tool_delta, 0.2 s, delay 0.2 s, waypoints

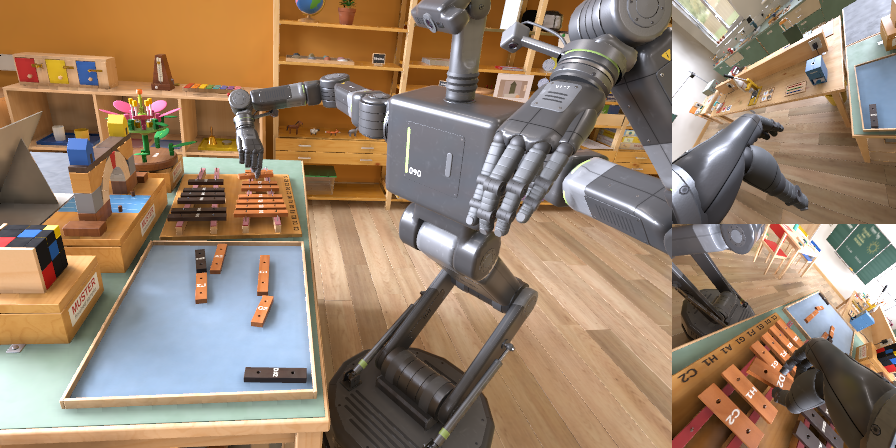R -225 475 1308, 0 100 0, 41 0 -91, 10, tips 15 30 124, 15 65 125, 6 44 68, -10 41 60, -22 41 54. L 207 182 448, 0 100 0, 76 0 65, 96, tips 15 12 123, 21 -106 124, 4 -106 125, -13 -107 122, -28 -104 102. Base. Camera 586, 3 44 90, 100 -7 0

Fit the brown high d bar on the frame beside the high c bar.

R535414513501500525490t500504498i500494499m500500500r500500500l500500500 L500499500500500500500 B500500500
